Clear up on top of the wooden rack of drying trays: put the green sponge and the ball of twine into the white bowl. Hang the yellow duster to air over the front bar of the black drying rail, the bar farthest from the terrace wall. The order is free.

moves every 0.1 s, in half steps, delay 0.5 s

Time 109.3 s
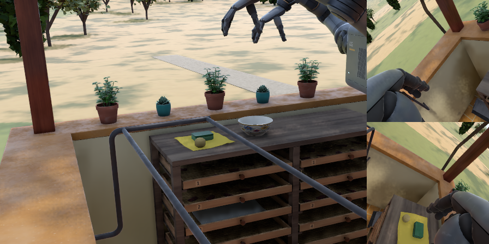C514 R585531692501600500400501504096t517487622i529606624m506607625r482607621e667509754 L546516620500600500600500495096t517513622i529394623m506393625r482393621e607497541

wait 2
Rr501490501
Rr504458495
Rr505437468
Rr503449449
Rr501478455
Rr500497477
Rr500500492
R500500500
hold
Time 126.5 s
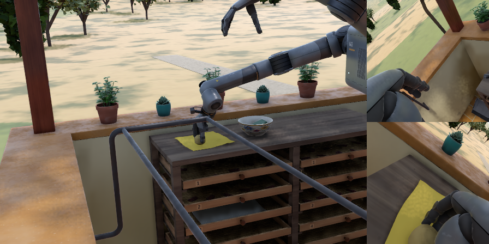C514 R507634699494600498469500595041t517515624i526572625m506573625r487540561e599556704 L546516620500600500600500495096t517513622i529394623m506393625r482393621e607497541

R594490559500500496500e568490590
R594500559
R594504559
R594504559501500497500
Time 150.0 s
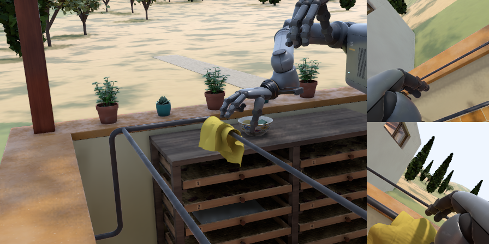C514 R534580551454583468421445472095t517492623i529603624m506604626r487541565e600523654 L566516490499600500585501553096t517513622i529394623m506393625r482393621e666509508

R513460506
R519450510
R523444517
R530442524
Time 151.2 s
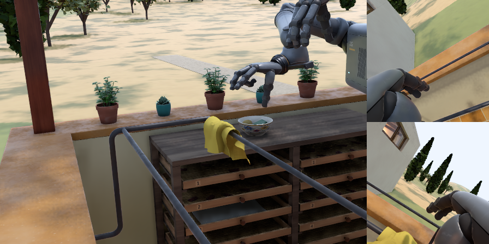C514 R545560560453583468422445472096t517488622i529606623m506607625r487540567e599506667 L566516490499600500585501553096t517513622i529394623m506393625r482393621e666509508

hold
R501500502
hold
hold
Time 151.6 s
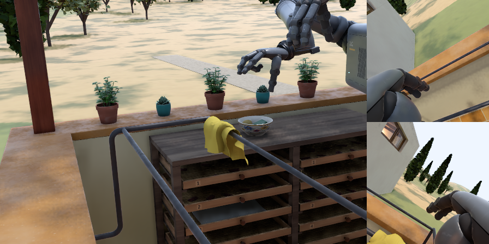C514 R551552567454583468421445472096t517488622i529606623m506607625r487540567e601499675 L566516491499600500585501553096t517513622i529394623m506393625r482393621e666509508

hold
hold
hold
hold
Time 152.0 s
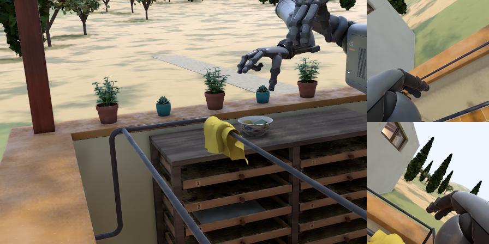C514 R551552567454583468421445472096t517488622i529606623m506607625r487540567e601499675 L566516490499600500585501553096t517513622i529394623m506393625r482393621e666509508

hold
hold
hold
R500500500
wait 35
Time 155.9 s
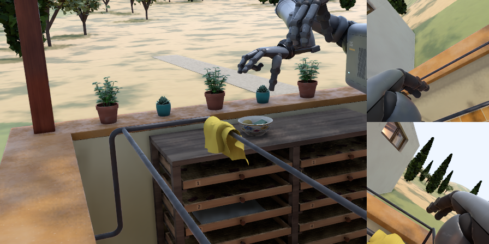C514 R551552567454583468421445472096t517488622i529606623m506607625r487540567e601499675 L566516490499600500585501553096t517513622i529394623m506393625r482393621e666509508

hold
hold
hold
hold
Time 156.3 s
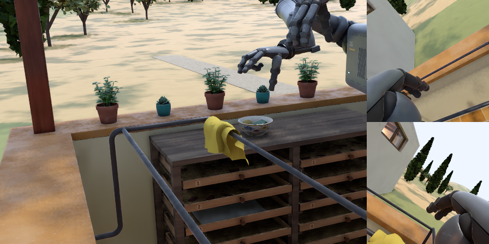C514 R551552567454583468421445472096t517488622i529606623m506607625r487540567e601499675 L566516490499600500585501553096t517513622i529394623m506393625r482393621e666509508

hold
hold
hold
hold
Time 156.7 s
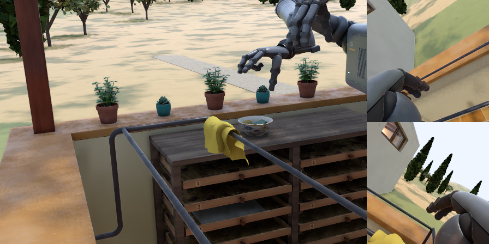C514 R551552567454583468421445472096t517488622i529606623m506607625r487540567e601499675 L566516490499600500585501553096t517513622i529394623m506393625r482393621e666509508

done
